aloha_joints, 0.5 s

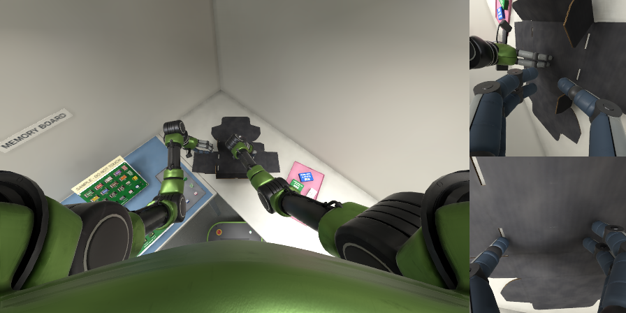R joints -26 22 55 -39 -85 -58, 569 -61 18, 17 4 -98, -8 100 3, 103, tips 0 -61 145, 12 64 146, -12 55 147. L joints 6 12 86 10 -98 -95, 536 142 144, 0 -76 -64, 0 64 -76, 26, tips 0 22 145, 12 -21 147, -12 -21 147. Torso joints 812. Base. Head 0 63. Camera 96 -1 938, 45 0 -89, 0 -100 0
[0.103, 0.204, 1.499, 0.174, -1.717, -1.651, 0.20, 0.000, 0.022, 0.145, 0.012, -0.021, 0.147, -0.012, -0.021, 0.147, -0.462, 0.375, 0.953, -0.681, -1.488, -1.010, 0.82, 0.000, -0.061, 0.145, 0.012, 0.064, 0.146, -0.012, 0.055, 0.147, 0.812, 0.000, 0.000, 0.000, -0.001, 1.099]

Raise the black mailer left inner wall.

[0.275, 0.254, 1.289, 0.154, -1.587, -1.846, 0.28, 0.000, 0.028, 0.145, 0.012, -0.027, 0.147, -0.012, -0.027, 0.147, -0.466, 0.379, 0.931, -0.687, -1.473, -1.002, 0.70, 0.000, -0.056, 0.146, 0.012, 0.061, 0.147, -0.012, 0.056, 0.147, 0.812, 0.000, 0.000, 0.000, 0.002, 1.099]
